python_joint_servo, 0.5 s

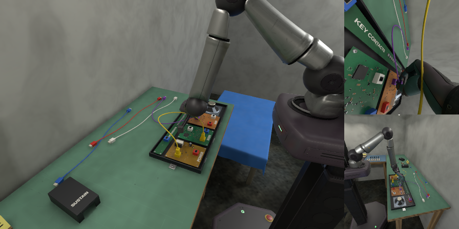R joints 8 59 10 111 80 -63 -74, 442 -169 55, -39 -62 -68, 84 -54 0, 1, tips 15 35 124, 17 58 126, 6 44 68, -10 40 60, -21 40 55. Torso joints 801. Base. Camera 362 635 557, 19 -82 -53, -97 -25 4
arm.servo_j([0.134, 1.024, 0.179, 1.945, 1.405, -1.106, -1.297])
arm.gripper.move(0.001)
arm.move_thumb(0.015, 0.035, 0.124)
arm.move_index(0.017, 0.058, 0.126)
arm.move_middle(0.006, 0.044, 0.068)
arm.move_ring(-0.010, 0.040, 0.060)
arm.move_little(-0.021, 0.040, 0.055)
torso.move(0.801)
base.move(0.000, 0.000, 0.000)

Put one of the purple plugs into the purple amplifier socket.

arm.servo_j([0.137, 1.002, 0.182, 1.952, 1.415, -1.105, -1.315])
arm.gripper.move(0.000)
arm.move_thumb(0.016, 0.044, 0.121)
arm.move_index(0.018, 0.049, 0.123)
arm.move_middle(0.006, 0.044, 0.064)
arm.move_ring(-0.010, 0.041, 0.058)
arm.move_little(-0.021, 0.041, 0.052)
